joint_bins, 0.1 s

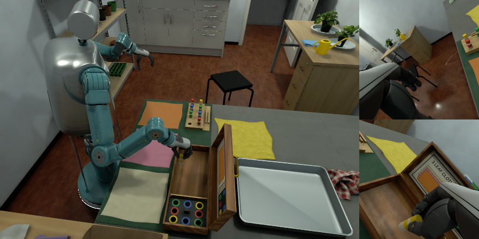R joints -6 30 52 123 44 -94 -4, 332 -534 138, 0 1 -100, 95 -32 0, 11, tips 15 33 125, 21 59 125, 4 59 126. L joints 50 38 -38 144 32 -113 58, 426 173 227, 9 0 -100, -100 4 -9, 70, tips 15 -4 125, 21 -89 126, 4 -89 125. Torso joints 272. Base. Camera 32 -1121 927, 34 68 -66, 90 -44 0

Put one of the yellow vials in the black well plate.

124 130 139 118 136 130 116 0 128 128 128 128 128 128 128 128 128 128 128 128 128 128 128 128 186 128 128 128 128 128 128 128 128 128 128 128 128 128
